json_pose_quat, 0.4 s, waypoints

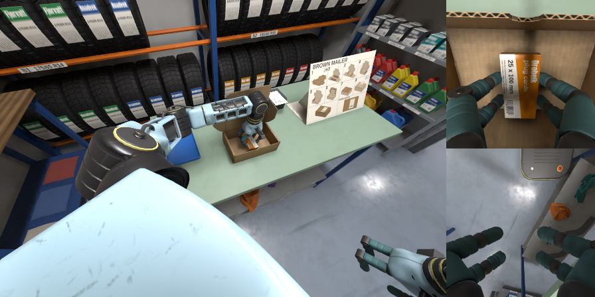R 341 -228 1029, 1 1 -100, -1 100 1, 39, tips 19 -28 112, 19 27 112, -19 27 112, -19 -28 112. L 511 286 914, -1 -1 -100, -91 41 0, 43, tips 18 29 130, 19 -30 131, -19 -30 131, -19 29 131. Base. Head 46 55. Camera 104 52 1489, 40 41 -82, 72 -70 0
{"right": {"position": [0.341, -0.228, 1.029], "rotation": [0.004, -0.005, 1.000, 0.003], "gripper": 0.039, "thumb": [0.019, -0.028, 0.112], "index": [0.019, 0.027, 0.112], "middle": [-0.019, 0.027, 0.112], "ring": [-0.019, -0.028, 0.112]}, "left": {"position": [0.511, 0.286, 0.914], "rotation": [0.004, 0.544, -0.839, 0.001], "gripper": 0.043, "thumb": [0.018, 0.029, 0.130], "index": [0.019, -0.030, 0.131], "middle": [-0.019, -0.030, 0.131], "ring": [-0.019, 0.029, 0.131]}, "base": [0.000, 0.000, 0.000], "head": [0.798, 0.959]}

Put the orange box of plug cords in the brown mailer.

{"right": {"position": [0.340, -0.228, 1.029], "middle": [-0.019, 0.028, 0.111]}, "left": {"position": [0.511, 0.289, 0.897], "rotation": [-0.001, 0.542, -0.840, 0.002], "gripper": 0.029, "thumb": [0.018, 0.010, 0.125], "index": [0.019, 0.003, 0.118], "middle": [-0.019, 0.003, 0.118], "ring": [-0.019, -0.002, 0.118]}}
